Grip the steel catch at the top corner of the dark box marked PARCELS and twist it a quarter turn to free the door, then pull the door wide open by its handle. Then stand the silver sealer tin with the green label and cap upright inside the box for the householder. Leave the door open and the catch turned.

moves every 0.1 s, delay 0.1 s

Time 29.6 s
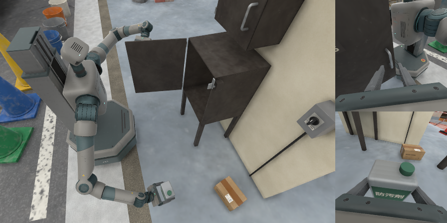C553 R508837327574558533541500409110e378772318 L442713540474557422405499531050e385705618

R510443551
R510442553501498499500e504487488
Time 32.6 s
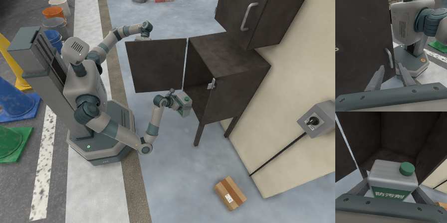C553 R536748458569557544554500416110e461773382 L442713540474557422405499531050e385705618

R499496500
hold
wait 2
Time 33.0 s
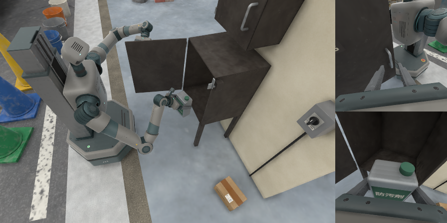C553 R536748459569557544554500416110e461773382 L442713540474557422405499531050e385705618

hold
R498496498
hold
hold
R499496498
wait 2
R508496505
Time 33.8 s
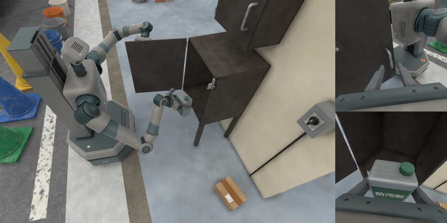C553 R536748458569557544554500416110e461773382 L442713540474557422405499531050e385705618

R518496512
R532497521
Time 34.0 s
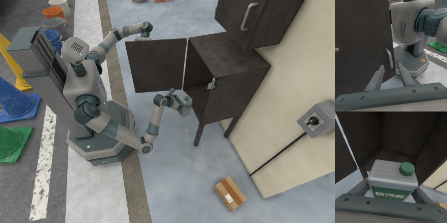C553 R537748459569557544554500416110e462773383 L442713540474557422405499531050e385705618

R543497527
R551498533
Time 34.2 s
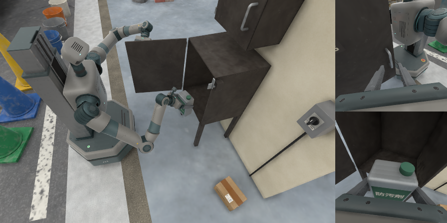C553 R542748462569558544554500416110e464771386 L442713540474557422405499531050e385705618

R557498536
R560498539
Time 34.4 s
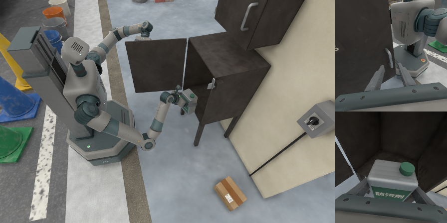C553 R550749468569558544554500416110e467767391 L442713540474557422405499531050e385705618

R561498540e526466535
R561498540e527460532
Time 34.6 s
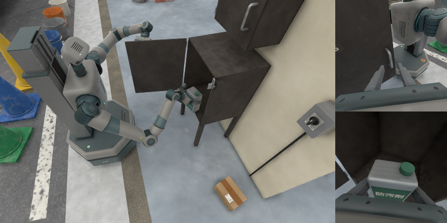C553 R560749474569558544554500416110e471763396 L442713540474557422405499531050e385705618

R560497539e527456532
R556498536e526453528
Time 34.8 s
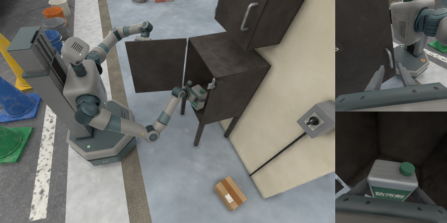C553 R570750481569558544554500416110e475756401 L442713540474557422405499531050e385705618

R551499533e523455528
R540502525
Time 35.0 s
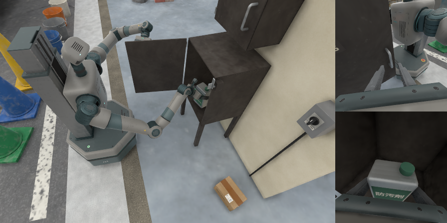C553 R579751487569558544554500416110e479749406 L442713540474557422405499531050e385705618

R529505518
R517508510
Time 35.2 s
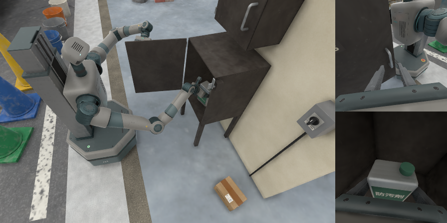C553 R586752491569558544554500416110e481745409 L442713540474557422405499531050e385705618

R508510505
R502510501
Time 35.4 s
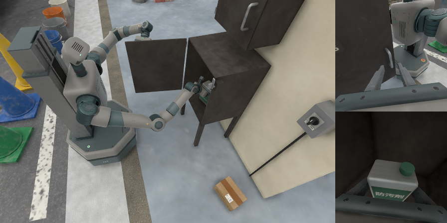C553 R589754493569558544554500416110e481744411 L442713540474557422405499531050e385705618

R499507500
R498503499
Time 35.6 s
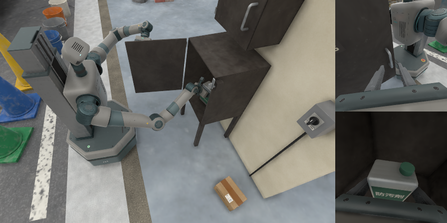C553 R589756493569557544554500416110e481745411 L442713540474557422405499531050e385705618

hold
hold
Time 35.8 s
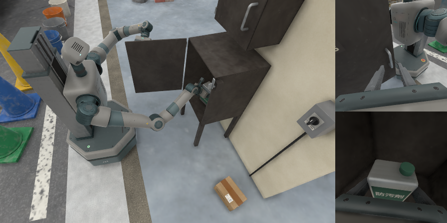C553 R589756493569557544554500416110e481745411 L442713540474557422405500531050e385705618

R499501500499500500518
R499499500
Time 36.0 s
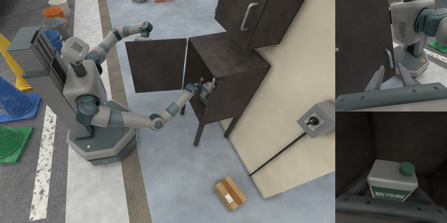C553 R589756493569557544554500416115e481745411 L442713540474557422405499531050e385705618

hold
R498498498500500500500
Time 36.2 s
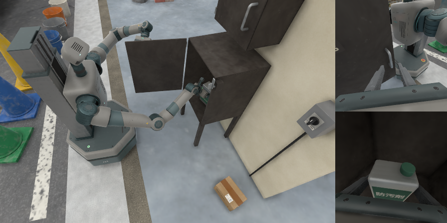C553 R589756493569557544554499416128e481744411 L442713540474557422405499531050e385705618

R491497493
R481494487
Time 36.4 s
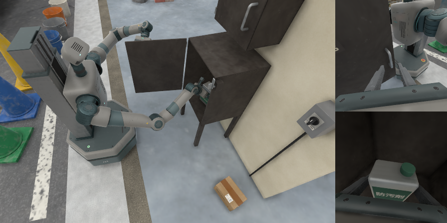C553 R589756493569557544554500416128e481745411 L442713540474557422405499531050e385705618

R469490479
R459487473
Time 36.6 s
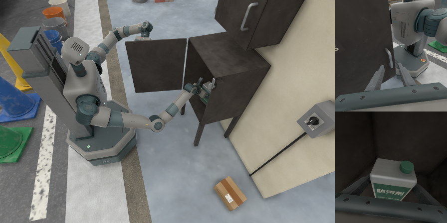C553 R585755490569557544554500416128e480748407 L442713540474557422405499531050e385705618

R451484468
R446484465
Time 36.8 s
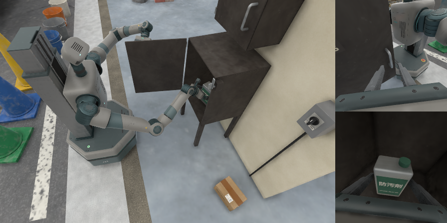C553 R578753486569557544554500416128e478752401 L442713540474557422405499531050e385705618

R443483464
R442483463
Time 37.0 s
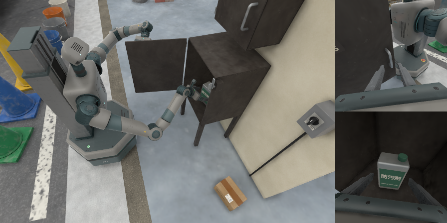C553 R569750480569557544554500416128e476756394 L442713540474557422405500531050e385706618

R442482463e485518464
R442483463
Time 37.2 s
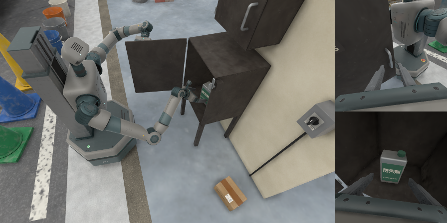C553 R563748476569557544554500416128e475757391 L442713540474557422405500531050e385706618

R444484464
R447485466
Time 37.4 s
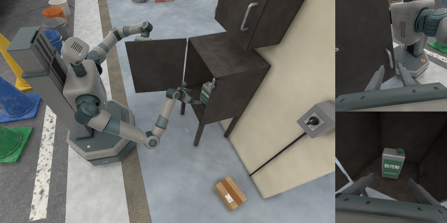C553 R552745469569557544554500416128e472761383 L442713540474557422405500531050e385705618

R454486470
R463489476
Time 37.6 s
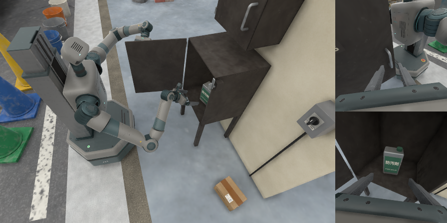C553 R544743464569557544554500416128e470762378 L442713540474557422405499531050e385705618

R476492484
hold
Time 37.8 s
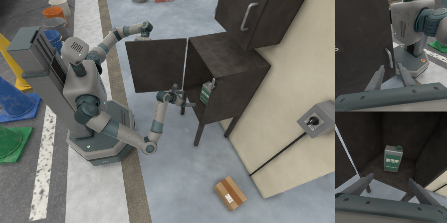C553 R539741461569557544554500416128e469762375 L442713540474557422405499531050e385705618

hold
hold
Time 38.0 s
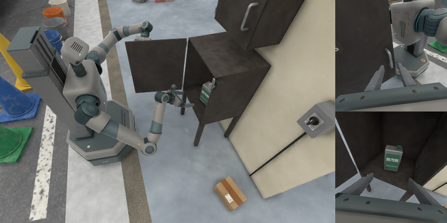C553 R538741460569557544554500416128e469762375 L442713540474557422405499531050e385705618

R499499499
hold
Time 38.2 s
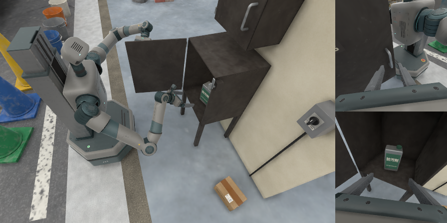C553 R538741460569557544554500416128e469762375 L442713540474557422405499531050e385705618

hold
hold
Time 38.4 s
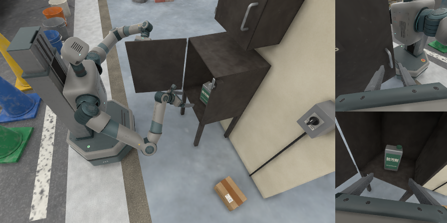C553 R538741460569557544554500416128e469762375 L442713540474557422405499531050e385705618

hold
hold
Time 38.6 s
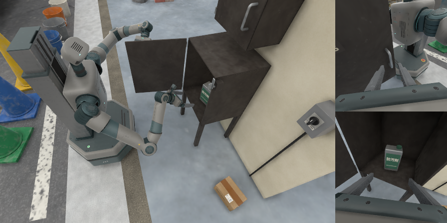C553 R538741460569557544554500416128e469762375 L442713540474557422405499531050e385705618

hold
hold
